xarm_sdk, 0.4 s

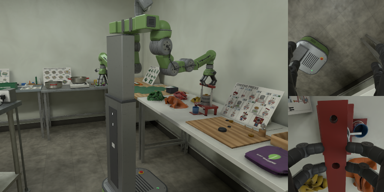R 638 -128 234, 1 2 -100, -96 27 0, 29, tips 19 -23 130, 18 21 130, -18 21 130, -18 -23 130. L 5 618 201, 0 0 -100, 81 59 0, 126, tips 18 74 147, 18 -74 147, -18 -74 147, -18 74 147. Base. Camera -751 -1316 530, 52 82 -22, 85 -53 1
right.set_servo_cartesian([638.5, -128.2, 233.7, -179.8, 1.1, -105.7])
right.set_gripper_position(193)
right.move_thumb(18.6, -23.4, 129.7)
right.move_index(18.4, 21.2, 130.1)
right.move_middle(-18.4, 21.5, 130.4)
right.move_ring(-18.4, -22.8, 130.4)
left.set_servo_cartesian([5.4, 618.0, 200.7, -179.9, -0.1, 126.3])
left.set_gripper_position(850)
left.move_thumb(18.4, 74.0, 146.6)
left.move_index(18.4, -74.1, 146.5)
left.move_middle(-18.4, -74.1, 146.5)
left.move_ring(-18.4, 74.1, 146.5)
base.move(0.0, 0.0, 0.0)

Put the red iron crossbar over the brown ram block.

right.set_servo_cartesian([638.5, -127.9, 225.8, -179.7, 1.2, -105.7])
right.set_gripper_position(94)
right.move_thumb(18.5, -16.4, 126.6)
right.move_index(18.4, 8.1, 124.7)
right.move_middle(-18.4, 7.4, 122.5)
right.move_ring(-18.4, -5.9, 121.5)
left.set_servo_cartesian([5.0, 618.2, 200.5, -179.9, 0.0, 126.3])
base.move(0.0, 0.2, 0.0)
